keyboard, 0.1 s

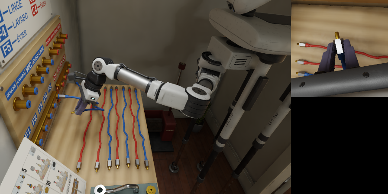R -214 545 591, -43 88 -20, -41 1 91, 18. Camera 709, 7 60 80, 99 -12 0

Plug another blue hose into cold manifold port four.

> a13 r1 w7 e5 x18
